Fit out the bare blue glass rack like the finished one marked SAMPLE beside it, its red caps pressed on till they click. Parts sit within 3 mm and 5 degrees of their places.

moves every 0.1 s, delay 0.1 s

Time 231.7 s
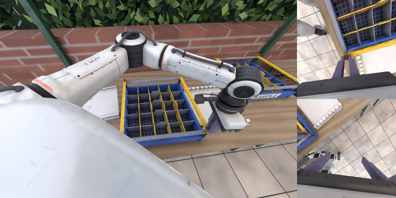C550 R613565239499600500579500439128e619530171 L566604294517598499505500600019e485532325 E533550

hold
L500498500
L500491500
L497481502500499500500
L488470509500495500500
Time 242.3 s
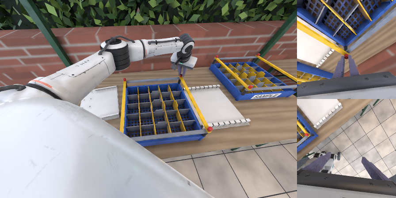C549 R613564239499600500579501439128e620530172 L555602392526588539417500555016e471539333 E533550

L500518502
L500520502
L500523502
L500525501
L501504502499500501500
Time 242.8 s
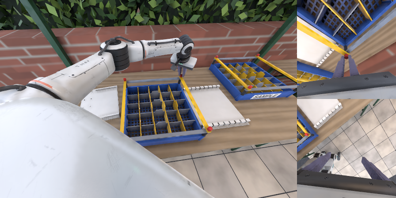C549 R613564239500600500579501439128e620530172 L556602392527588540417500555016e471540333 E533550

L501504502498500501500
hold
hold
hold
hold
L501501501
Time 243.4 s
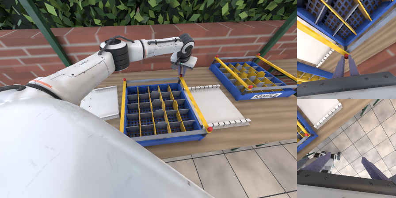C550 R613564239499600500579501439128e620529172 L555602391526588539416501555016e470539333 E533550

hold
hold
hold
L500500500
hold
hold
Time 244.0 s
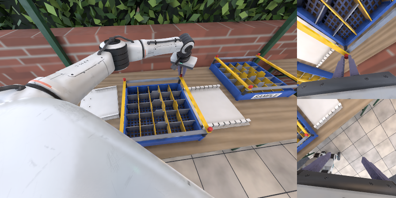C550 R613564239499600500579501439128e620529171 L555602391526588539417501555016e470539332 E533550

hold
L500500500500500500512
hold
hold
hold
L500500500500500500503
